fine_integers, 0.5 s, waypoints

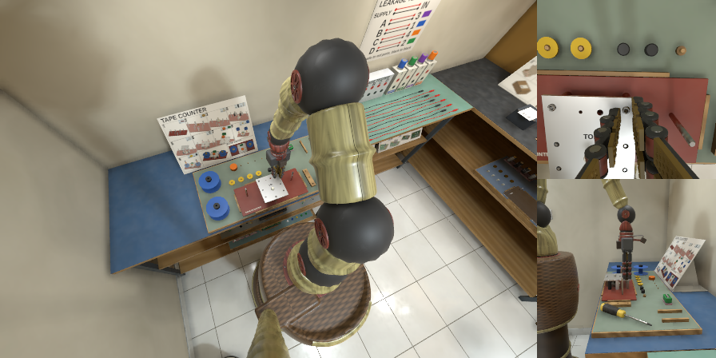R 448 -107 902, 0 0 -100, -4 -100 0, 14. Camera 35 159 1728, 43 -23 -87, -47 -88 0
44805,-10665,90175,31381,-562,-53,1369

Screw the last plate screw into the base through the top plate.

45042,-10980,90167,29915,9631,-52,1391
